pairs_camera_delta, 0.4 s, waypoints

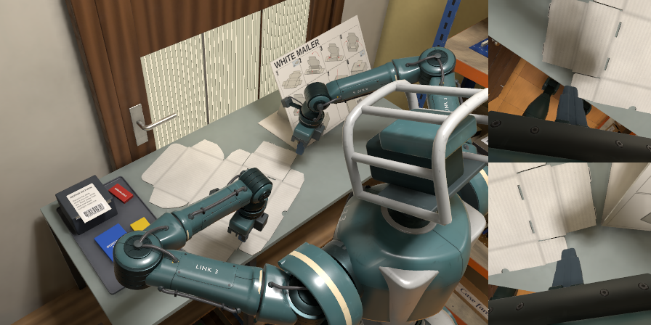R 166 -38 1398, -12 65 75, 47 -63 62, 0. L -2 184 1181, -12 64 76, 48 -63 61, 0. Base. Camera 1059, 1 -70 -72

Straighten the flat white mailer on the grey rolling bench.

R: position x=+4 y=+38 z=+50 rotation rx=+0.4 ry=-0.3 rz=+0.3 grip=+1 | L: position x=-8 y=+52 z=+39 rotation rx=+0.7 ry=-0.2 rz=+0.3 | base forward=+0 left=+0 turn_left=+0.0
